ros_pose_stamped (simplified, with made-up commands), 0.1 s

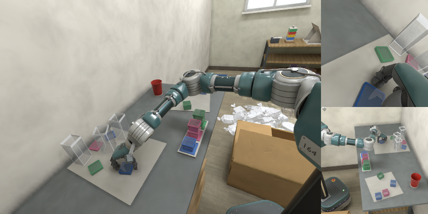R 653 -234 23, 2 4 -100, 96 -29 0, 68, tips 15 5 125, 24 88 126, 6 88 126, -9 40 66, -21 39 59. Base. Camera 482 177 577, -4 -83 -56, -98 14 -13
pose: {position: {x: 0.6526, y: -0.2343, z: 0.0230}, orientation: {x: -0.802, y: -0.597, z: -0.017, w: 0.010}}
gripper: {position: 0.0677}
thumb: {thumb_x: 0.0148, thumb_y: 0.0052, thumb_z: 0.1245}
index: {index_x: 0.0238, index_y: 0.0876, index_z: 0.1255}
middle: {middle_x: 0.0065, middle_y: 0.0880, middle_z: 0.1256}
ring: {ring_x: -0.0095, ring_y: 0.0400, ring_z: 0.0660}
little: {little_x: -0.0213, little_y: 0.0391, little_z: 0.0594}
base: {forward: 0.0000, left: 0.0000, turn_left: 0.000}

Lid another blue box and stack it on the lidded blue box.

pose: {position: {x: 0.6526, y: -0.2343, z: 0.0231}, orientation: {x: -0.802, y: -0.597, z: -0.017, w: 0.010}}
gripper: {position: 0.0582}
thumb: {thumb_x: 0.0148, thumb_y: 0.0101, thumb_z: 0.1245}
index: {index_x: 0.0238, index_y: 0.0837, index_z: 0.1255}
middle: {middle_x: 0.0065, middle_y: 0.0831, middle_z: 0.1256}
ring: {ring_x: -0.0095, ring_y: 0.0400, ring_z: 0.0661}
little: {little_x: -0.0211, little_y: 0.0391, little_z: 0.0595}
